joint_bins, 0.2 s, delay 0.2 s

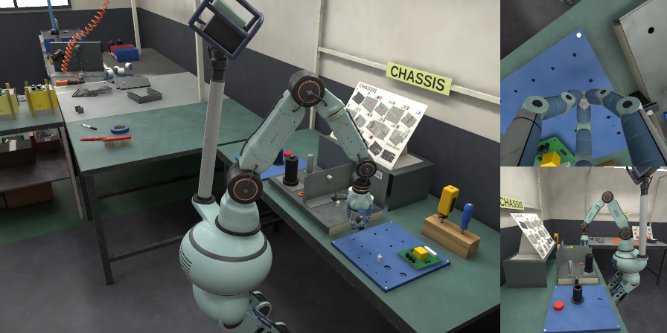R joints 22 18 122 6 33 -57, 354 -152 78, -1 0 -100, 86 50 0, 5, tips 0 -10 146, 9 6 146, -9 6 146. Torso joints 251. Base. Camera -565 -1111 961, 40 80 -45, 90 -45 0

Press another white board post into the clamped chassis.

103 118 138 122 126 158 93 128 128 127 128 128 126 128 128 126 128 128 128 128
